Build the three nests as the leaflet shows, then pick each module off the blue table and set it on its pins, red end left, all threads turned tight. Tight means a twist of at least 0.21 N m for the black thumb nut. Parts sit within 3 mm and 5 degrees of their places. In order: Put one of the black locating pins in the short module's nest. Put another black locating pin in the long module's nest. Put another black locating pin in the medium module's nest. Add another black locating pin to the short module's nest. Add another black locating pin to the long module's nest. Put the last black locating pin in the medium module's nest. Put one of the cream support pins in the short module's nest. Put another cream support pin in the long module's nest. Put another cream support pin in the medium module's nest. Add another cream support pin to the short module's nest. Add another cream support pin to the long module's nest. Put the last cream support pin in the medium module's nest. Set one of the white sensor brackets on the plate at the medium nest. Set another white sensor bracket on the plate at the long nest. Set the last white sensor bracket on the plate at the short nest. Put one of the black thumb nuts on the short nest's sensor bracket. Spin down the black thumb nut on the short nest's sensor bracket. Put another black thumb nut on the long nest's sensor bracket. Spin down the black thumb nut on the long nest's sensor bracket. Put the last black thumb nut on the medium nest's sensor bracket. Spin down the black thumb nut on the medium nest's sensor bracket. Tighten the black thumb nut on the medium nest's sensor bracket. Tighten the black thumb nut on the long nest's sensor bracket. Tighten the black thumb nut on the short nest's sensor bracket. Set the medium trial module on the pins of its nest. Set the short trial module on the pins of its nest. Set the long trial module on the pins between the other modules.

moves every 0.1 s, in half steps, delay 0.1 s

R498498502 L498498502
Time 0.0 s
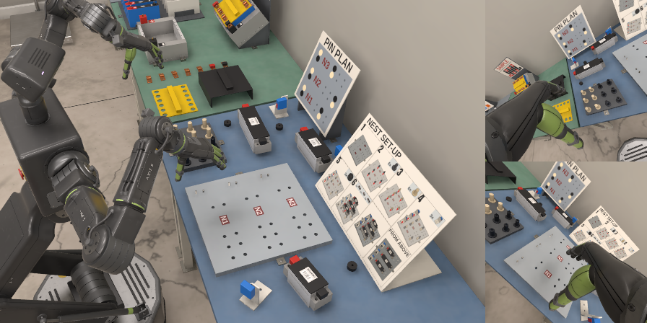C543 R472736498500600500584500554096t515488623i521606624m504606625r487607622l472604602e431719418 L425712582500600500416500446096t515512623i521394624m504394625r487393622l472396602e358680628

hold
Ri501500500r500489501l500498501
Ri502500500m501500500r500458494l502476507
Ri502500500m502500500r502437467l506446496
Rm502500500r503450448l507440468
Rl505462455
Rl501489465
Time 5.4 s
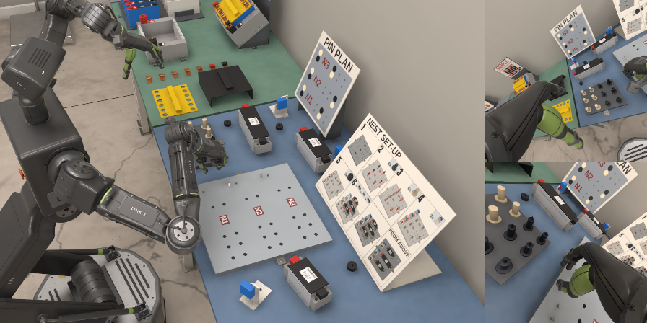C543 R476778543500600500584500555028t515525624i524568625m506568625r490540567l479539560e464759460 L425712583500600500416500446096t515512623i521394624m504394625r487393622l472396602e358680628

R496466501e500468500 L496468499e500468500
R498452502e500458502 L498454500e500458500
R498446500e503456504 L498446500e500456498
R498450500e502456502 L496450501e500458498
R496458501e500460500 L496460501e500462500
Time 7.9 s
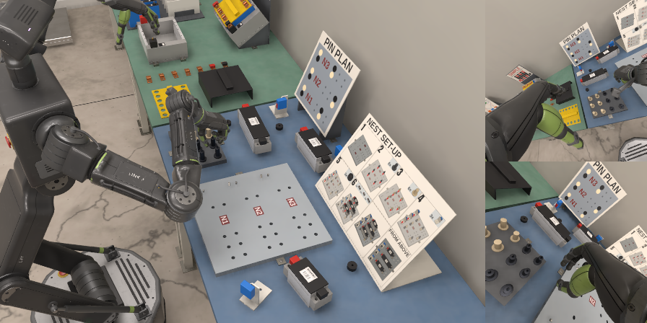C543 R477761556499600500584501555028t515525624i524568625m506568625r490540567l479539560e464737470 L425682583500600500416500446096t515512623i521394624m504394625r487393622l472396602e358650628

R504560560
R502544544
R500528530
R500512514
hold
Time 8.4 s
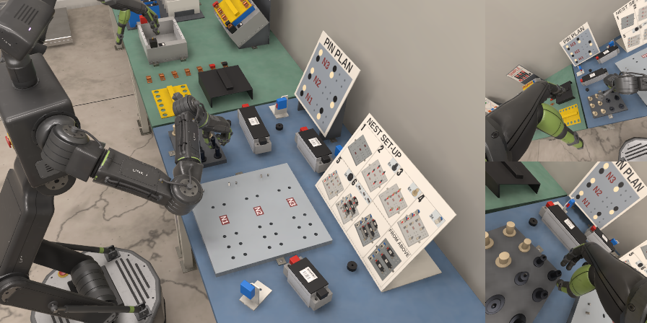C543 R479775570499600500584501555028t515525624i524568625m506568625r490540567l479539560e462744482 L425682583500600500416500446096t515512623i521394624m504394625r487393622l472396602e358650628

hold
hold
hold
R498514500
R498532500
R498538500
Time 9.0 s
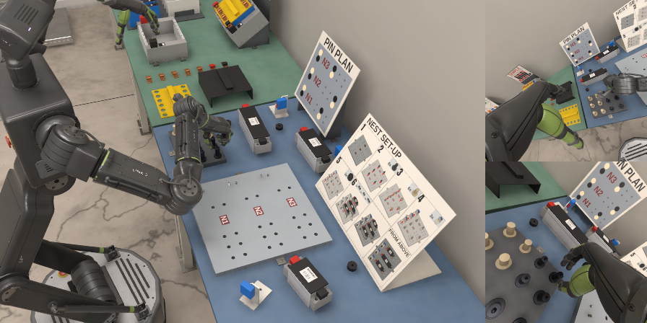C543 R479777571499600500584500555028t515525624i524568625m506568625r490540567l479539560e462745482 L425682583500600500416500446096t515512623i521394624m504394625r487393622l472396602e358650628

R498532498e495508495
R498520498
hold
hold
hold
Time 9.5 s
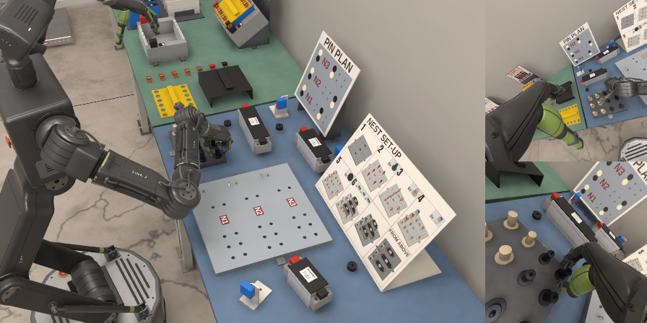C543 R479785571499600500584501554028t515525624i524568625m506568625r490540567l479539560e460747481 L425682583500600500416500446096t515512623i521394624m504394625r487393622l472396602e358650628

Rt500505500i500495500m500495500
R498496500
Rt500505500i500495500m500495500
Rt500505500i500495500m500495500
Rt500505500i500495500m500495500
Rt500505500i500495500m500495500
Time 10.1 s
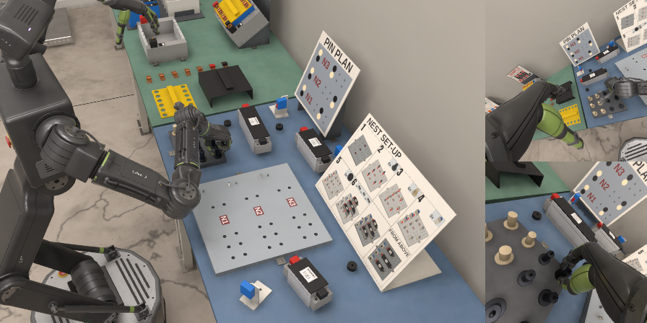C543 R479784571499600500584501554014t515532625i524561626m506561626r490540567l479539560e460747481 L425682583500600500416500446096t515512623i521394624m504394625r487393622l472396602e358650628

R498498500t500501500i500495500m500494500
Ri500495500m500500499
Ri500494500
Rt500507498i499499499m500496498r500500499
Rt501510498i499499499m500494499r500500497l500500498
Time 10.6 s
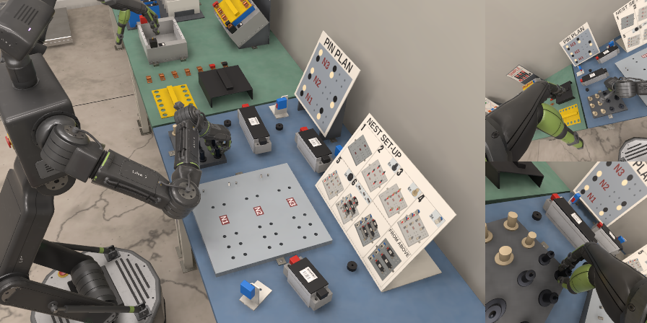C543 R479784571499600500584500555010t515532625i524555626m506559625r490540567l479539560e460747481 L425682583500600500416500446096t515512623i521394624m504394625r487393622l472396602e358650628

Rt501508498m500495499l500500497
R498488500r500500497
R498472500t500507498i499497499r500500497l500500498
R505458493l500501498
R518452481
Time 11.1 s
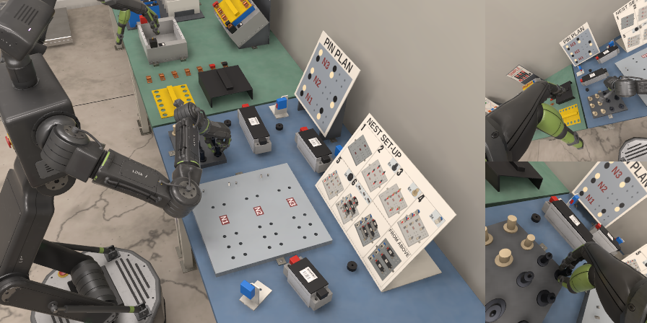C543 R479781571499600500584500555009t516534625i524557626m506558626r490540562l479539556e461746481 L425682583500600500416500446096t515512623i521394624m504394625r487393622l472396602e358650628

R537454465m500495498r500501498l500501498
R557462446t500508498
R568472434t500509497i500496498r500501498l500501498
R573478429r499501498e501470437
R577482427502502500500e500468439
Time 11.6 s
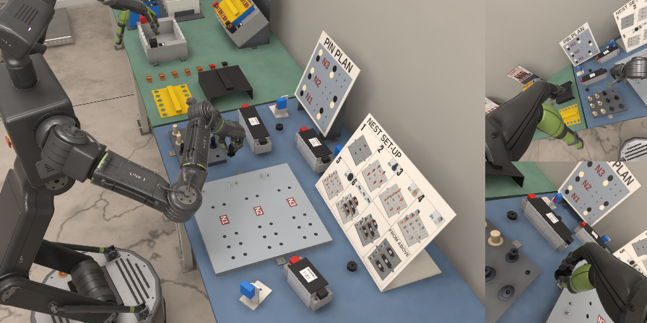C543 R493771558500600500584500555008t516534625i524556625m506558626r490541559l478541553e463740471 L425682583500600500416500446096t515512623i521394624m504394625r487393622l472396602e358650628

R575484427i499497499r500501498
R575488427
R575490429
R575492429
R575494427
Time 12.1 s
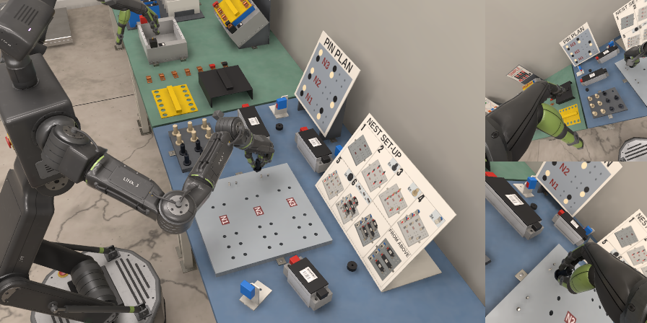C543 R515769538500600501584500554008t516534624i524556625m506558626r490542557l478541553e462733457 L425682582500600500416500446096t515512623i521394624m504394625r487393622l472396602e358650628

R575498427
R575500429
R575504429
R573506429
R567514432
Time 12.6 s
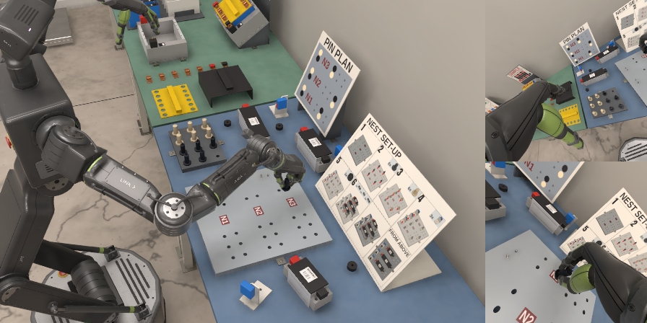C543 R537770518499600501584500554008t516534624i524556625m506558626r490542557l478541553e461730452 L425682582500600500416500446096t515512623i521394624m504394625r487393622l472396602e358650628

R559522441
R543526458
R523528479
R505520493
R498508498
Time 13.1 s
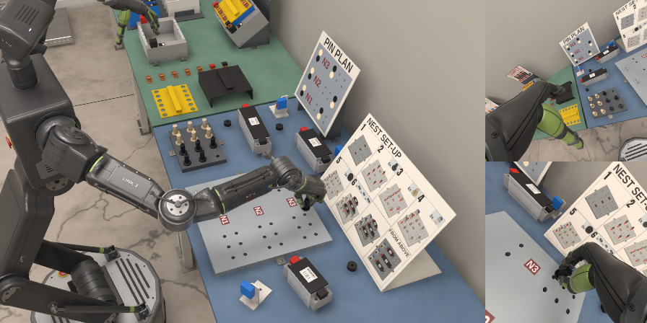C543 R549778506499600501584500554008t516534624i524556625m506558626r490542557l478541553e463730457 L425682582500600500416500446096t515512623i521394624m504394625r487393622l472396602e358650628

hold
hold
hold
R496498503497500496500t499508498m500494498l500500499e502494498
R496500503497500492500
R496500503497500492500
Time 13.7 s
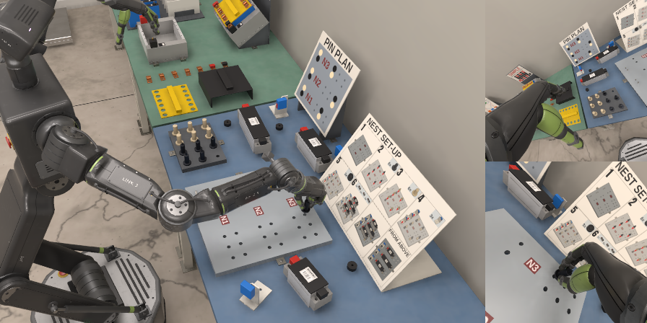C543 R549779506501600500584500554008t516534624i524556625m507558626r490542557l478541553e462730456 L425682582500600500416500446096t515512623i521394624m504394625r487393622l472396602e358650628

R494502503495500493500
R494502503
R496504501
R498504500
R498506500
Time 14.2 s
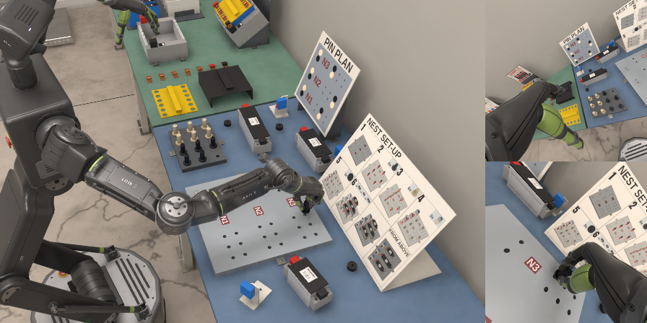C543 R549780506506600497584497554008t515534625i524556625m507558626r490542557l478541552e462731455 L425682582500600500416500446096t515512623i521394624m504394625r487393622l472396602e358650628

R496508503
R496510501
R496510501
R496510501
R496506501
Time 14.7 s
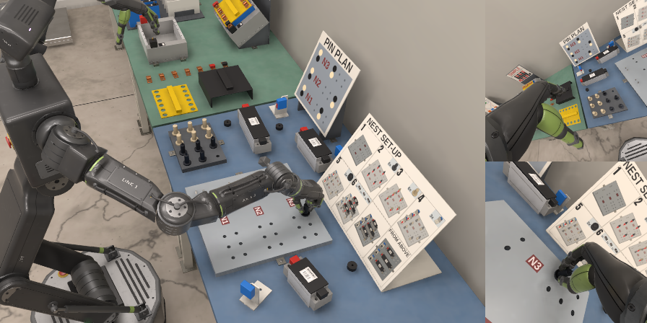C543 R549784506505600497584497554008t515534625i524556625m507558626r490542557l478541552e461732455 L425682582500600500416500446096t515512623i521394624m504394625r487393622l472396602e358650628

R498502500
hold
hold
hold
Rt500504499i500499500m500497499
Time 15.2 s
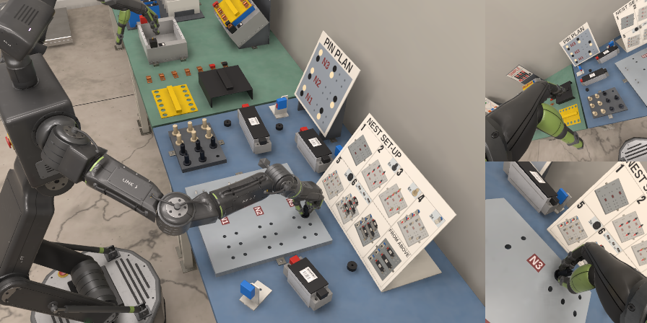C543 R549785506506600497584497554008t515534625i524556625m507558626r490542557l478541552e461733456 L425682582500600500416500446096t515512623i521394624m504394625r487393622l472396602e358650628

R496496501t499500500i500499500m500499500
Rt500498500i500502500m500502500
Rt500496500i500504500m500504500
Rt500491499i501511500m500512499r500500502l500500502
Rt500493500i500510500m500510499
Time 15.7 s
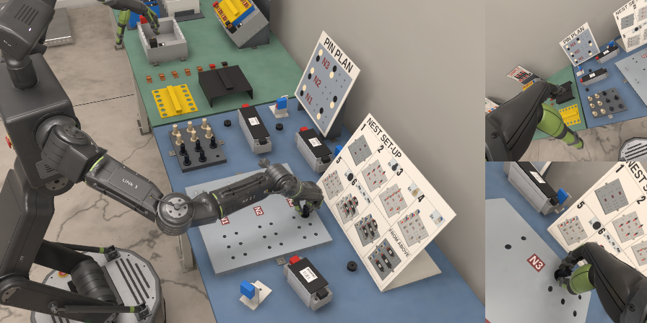C543 R549785506506600497584497554015t515530625i524559625m507561626r490542557l478541552e461733455 L425682582500600500416500446096t515512623i521394624m504394625r487393622l472396602e358650628

Rt500497500m499505499r500498506l501498505
Ri499502500r500499504l500499503
R498494500i499501500r499500504l500500503
R498478500r500500502l500500502
R494460503r500499503
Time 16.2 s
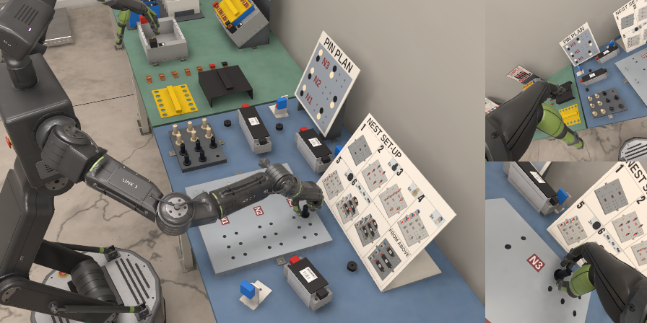C543 R549784506505600497584497554028t515526625i523568625m506569625r490541563l478540557e461733455 L425682582500600500416500446096t515512623i521394624m504394625r487393622l472396602e358650628

R483446510500498500500r500500502l501500501
R467442523500494500500r500500502l501500501
R445446540500490500500
R425456553500488502500
R413468560503486504500
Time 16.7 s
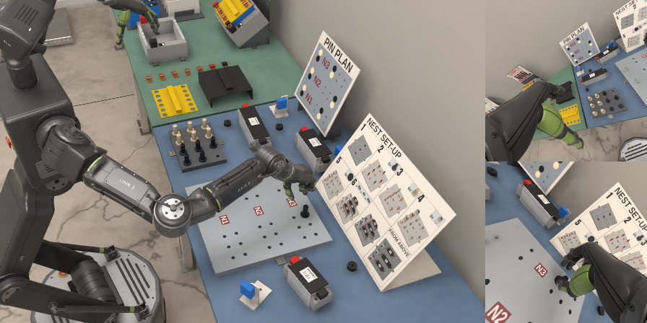C543 R540771513506600497581497559028t515526625i523568625m506569625r490541566l479540559e461729451 L425682582500600500416500446096t515512623i521394624m504394625r487393622l472396602e358650628

R411476561503486504500
R410482565501484504500
R410486565500484502500e502496502
R408492567500484502500
R410494565501486504500
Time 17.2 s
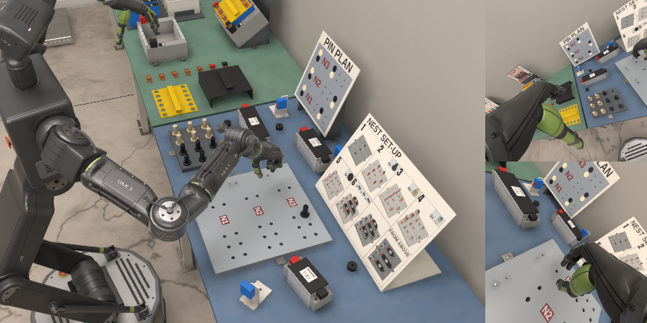C543 R516766530505600499572497570028t515526625i523568625m506569625r490541566l479539559e459728448 L425682582500600500416500446096t515512623i521394624m504394625r487393622l472396602e358650628

R410498565501484504500
R410500563501484504500
R408504565501484504500
R410508565500484502500
R410512565500486502500
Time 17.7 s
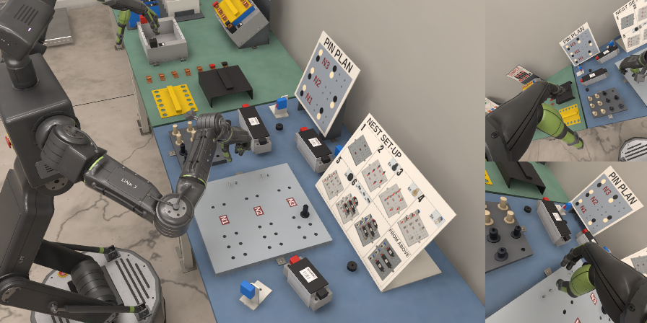C543 R492766547502600500561499579028t515526625i523568625m506569625r490541566l479539559e461732454 L425682582500600500416500446096t515512623i521394624m504394625r487393622l472396602e358650628

R412518565500486502500
R414526562500484502500
R419536556500486502500
R441546540500490502500e494528533
R461554526
